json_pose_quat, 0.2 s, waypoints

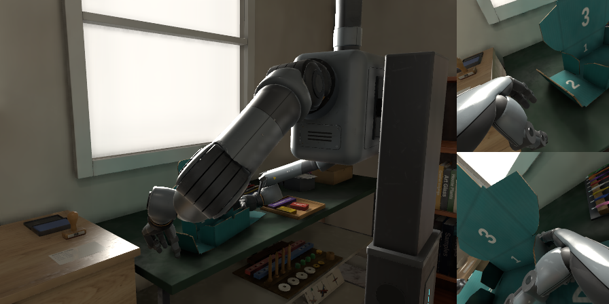R 547 -145 847, -15 97 -20, 98 11 -17, 96, tips 35 -31 113, 31 121 116, 6 117 123, -12 33 67. L 445 240 859, -6 -32 -94, -99 11 2, 56, tips 17 -11 123, 27 -84 124, 6 -84 125, -13 -40 67. Base. Camera -291 869 1296, 63 -76 -16, -77 -63 0
{"right": {"position": [0.547, -0.145, 0.847], "rotation": [0.514, -0.553, -0.541, -0.371], "gripper": 0.096, "thumb": [0.035, -0.031, 0.113], "index": [0.031, 0.121, 0.116], "middle": [0.006, 0.117, 0.123], "ring": [-0.012, 0.033, 0.067]}, "left": {"position": [0.445, 0.240, 0.859], "rotation": [0.132, 0.658, -0.734, 0.103], "gripper": 0.056, "thumb": [0.017, -0.011, 0.123], "index": [0.027, -0.084, 0.124], "middle": [0.006, -0.084, 0.125], "ring": [-0.013, -0.040, 0.067]}, "base": [0.000, 0.000, 0.000]}

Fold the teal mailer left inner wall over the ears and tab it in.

{"right": {"position": [0.545, -0.142, 0.839], "rotation": [0.503, -0.548, -0.550, -0.379], "thumb": [0.020, -0.028, 0.116], "index": [0.030, 0.118, 0.118], "ring": [-0.013, 0.033, 0.067]}, "left": {"position": [0.447, 0.240, 0.857], "rotation": [0.132, 0.658, -0.734, 0.100], "thumb": [0.017, -0.010, 0.123], "index": [0.027, -0.083, 0.124], "middle": [0.006, -0.083, 0.124]}}
